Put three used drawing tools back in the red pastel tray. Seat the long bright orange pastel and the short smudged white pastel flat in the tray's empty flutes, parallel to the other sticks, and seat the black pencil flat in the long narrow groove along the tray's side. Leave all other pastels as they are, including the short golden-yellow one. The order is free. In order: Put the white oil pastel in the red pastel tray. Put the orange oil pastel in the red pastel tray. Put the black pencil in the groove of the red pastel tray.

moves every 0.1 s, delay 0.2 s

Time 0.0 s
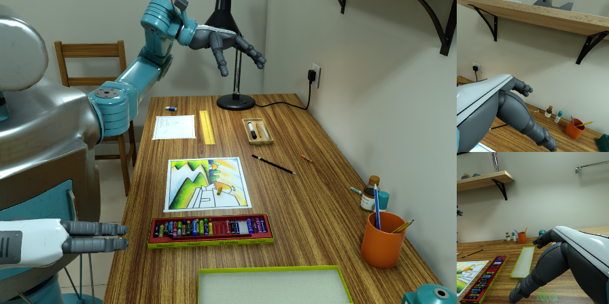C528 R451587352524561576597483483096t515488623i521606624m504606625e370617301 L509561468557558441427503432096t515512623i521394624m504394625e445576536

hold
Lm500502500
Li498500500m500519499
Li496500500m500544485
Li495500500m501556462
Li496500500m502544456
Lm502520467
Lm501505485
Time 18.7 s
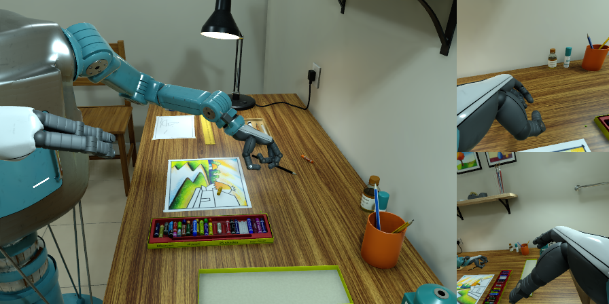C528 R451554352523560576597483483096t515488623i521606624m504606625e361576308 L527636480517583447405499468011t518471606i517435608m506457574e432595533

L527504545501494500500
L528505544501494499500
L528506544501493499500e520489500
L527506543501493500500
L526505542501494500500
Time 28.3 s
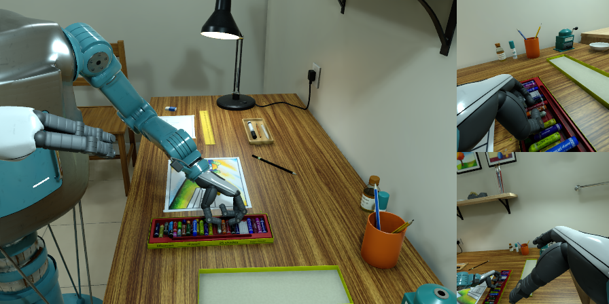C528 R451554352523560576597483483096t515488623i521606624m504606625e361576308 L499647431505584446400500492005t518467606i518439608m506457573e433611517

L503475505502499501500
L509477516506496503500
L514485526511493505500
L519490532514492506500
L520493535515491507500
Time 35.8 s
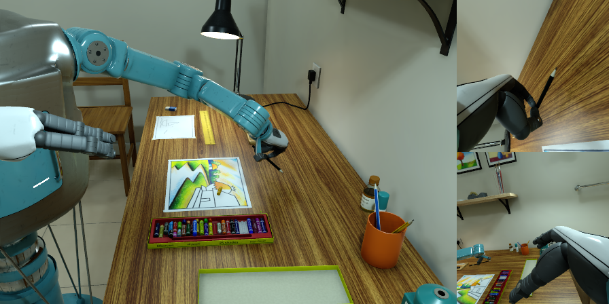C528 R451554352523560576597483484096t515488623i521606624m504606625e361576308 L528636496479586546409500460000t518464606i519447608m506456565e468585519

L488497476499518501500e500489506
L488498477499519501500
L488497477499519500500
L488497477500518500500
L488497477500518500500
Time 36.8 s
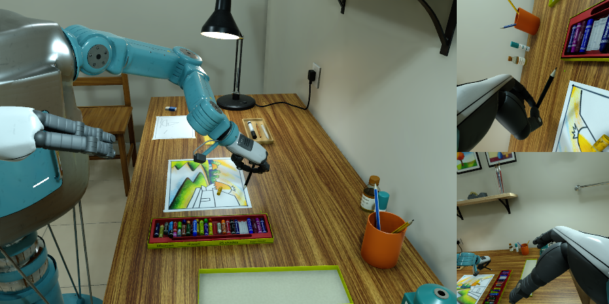C528 R451554352523560576597483483096t515488623i521606624m504606625e361576308 L516632471512587548404499528000t518464606i519447608m506456565e467577524

L488498478500518501500
L489498477499518500500
L489498477499519500500
L488499478499519501500
L489498478499518501500
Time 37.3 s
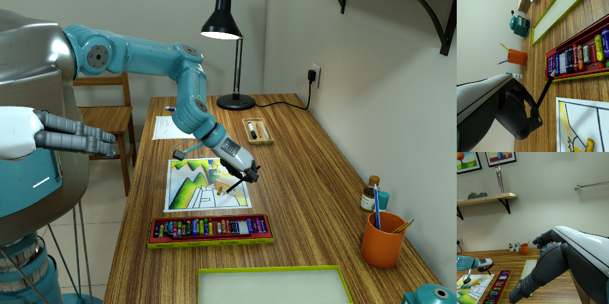C528 R451554352523560576597483483096t515488623i521606624m504606625e361576308 L511631458528587540419499559000t518464606i519447608m506456565e468574525

L489498478499518500500
L489499478499519500500
L489499478500519500500
L489498478500518500500
L489499478499518501500
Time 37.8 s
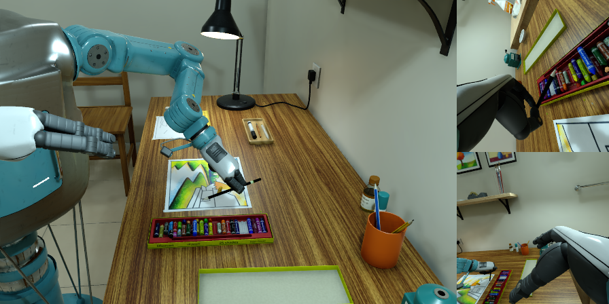C528 R451554352523560576597483483096t515488623i521606624m504606625e361576308 L505630446539588527444499583000t518464606i519447608m506456565e468573525

L489499478499519501500
L489499478499519501500
L489500477499518500500
L489503477499516500500
L490507479500513501500
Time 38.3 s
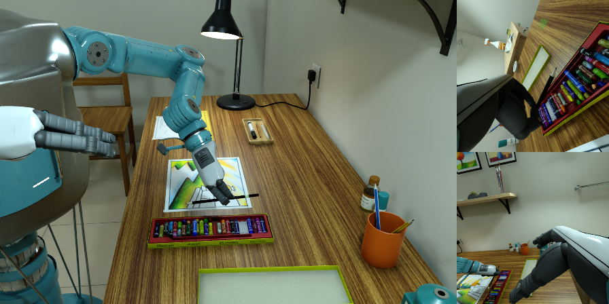C528 R451554352523560576597483483096t515488623i521606624m504606625e361576308 L500629433546588512476499597000t518464606i519447608m506456565e469576523

L491510481500509501500
L492513483499505500500
L494514487
L497509492
hold
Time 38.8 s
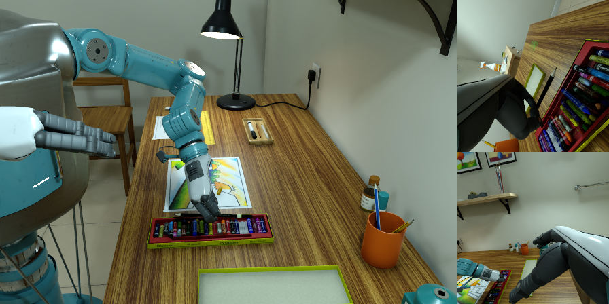C528 R451554352523560576597483483096t515488623i521606624m504606625e361576308 L494634422547588501497500600000t518464606i519447608m506456565e469586517

hold
hold
L500511502500497499500
L500520502501494497500
L500519501
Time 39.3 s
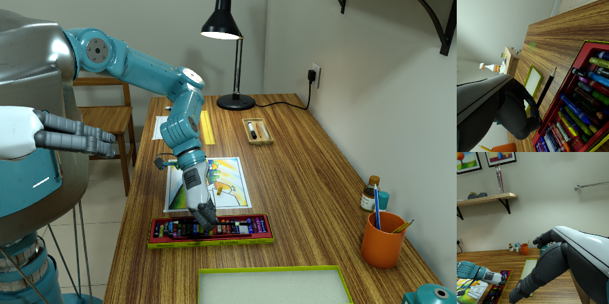C528 R451554352523560576597483483096t515488623i521606624m504606625e361576308 L494636420547588501497500600000t518464606i519447608m506456565e469589515

L501513500500498499500
L501511501
L499510500
L500506500
hold
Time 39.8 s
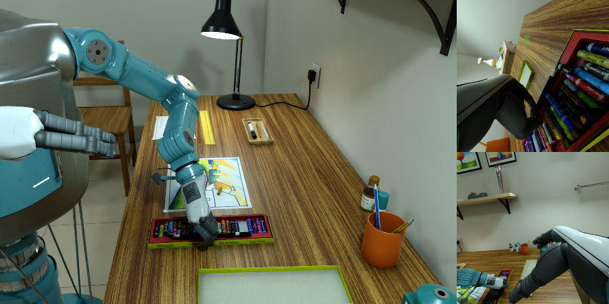C528 R451554352523560576597483483096t515488623i521606624m504606625e361576308 L494645420549587505491500600000t518464606i519447608m506456565e465595514

hold
hold
Lt500497499i500503499
Lt500499500i500501500
Lt500501500i500499500
Lt500502500i500498500
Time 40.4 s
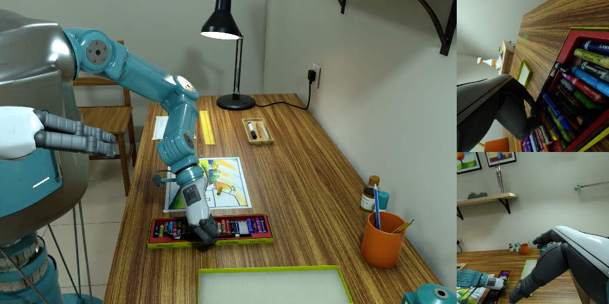C528 R451554352523560576597483483096t515488623i521606624m504606625e361576308 L494646420549587505491500600000t518464606i519447608m506456565e464596514

Lt500503500i500497500
Lt500505500i499492500m500500502
Lt500503500
Lt500501500m500501505
Lm500500506
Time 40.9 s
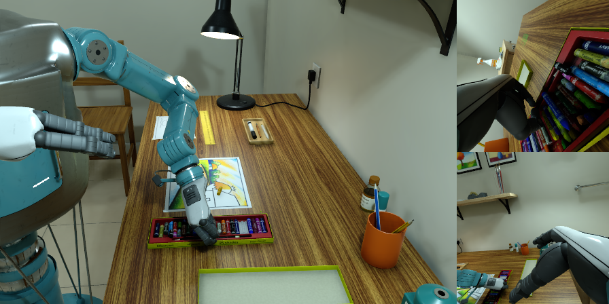C528 R451554352523560576597483483096t515488623i521606624m504606625e361576308 L494646420549587505491500600002t518467606i519444608m506456565e464596514

L500499500m500500506
Lm500500502
Lm500500502
Lm500500502
hold
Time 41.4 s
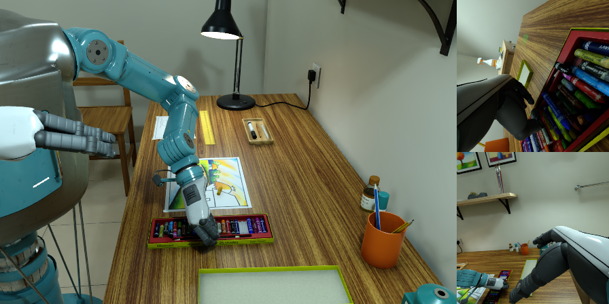C528 R451554352523560576597483483096t515488623i521606624m504606625e361576308 L494646420549587505491500600005t518467606i518439608m506457573e464596514

hold
L499488500t500506502i499494500
L499476500t499511501i498489500
L500468500t499510499i498488499
L501465500500499500500t499509499
L501461500
L500461500i500499500
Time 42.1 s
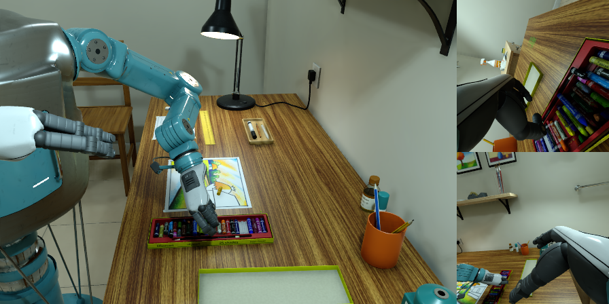C528 R451554352523560576597483483096t515488623i521606624m504606625e361576308 L494635420549587505491500600020t517477606i517428608m506456574e467592514

L499468500
L500477500
L501488500
hold
hold
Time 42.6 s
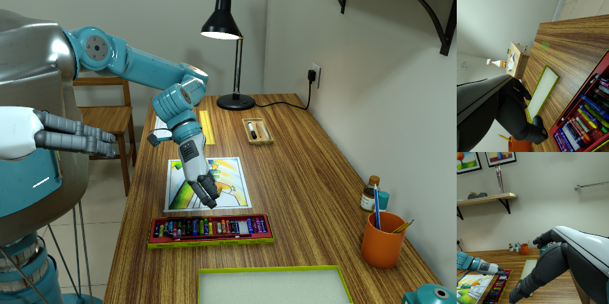C528 R451554352523560576597483483096t515488623i521606624m504606625e361576308 L494618420549587505490500600025t517481606i516426607m506456574e472586513

hold
hold
hold
hold
hold
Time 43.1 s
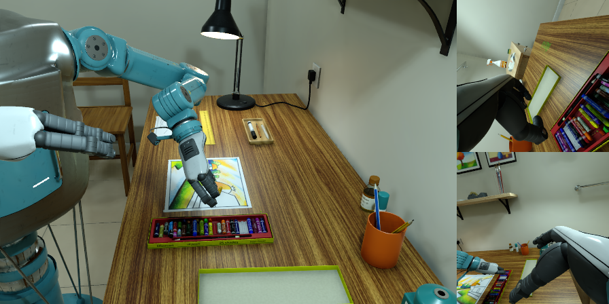C528 R451554352523560576597483483096t515488623i521606624m504606625e361576308 L494618420549587505490500600025t517481606i516426607m506456574e473585513

hold
hold
hold
hold
hold
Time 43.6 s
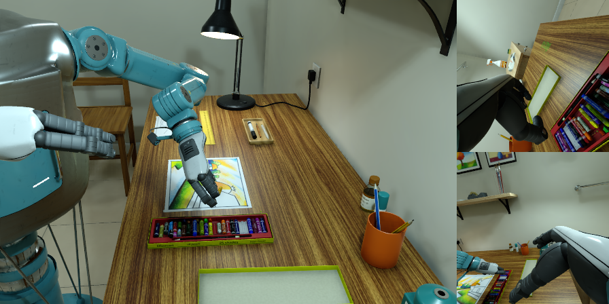C528 R451554352523560576597483483096t515488623i521606624m504606625e361576308 L494618420549587505490500600025t517481606i516426607m506456574e473585513

done
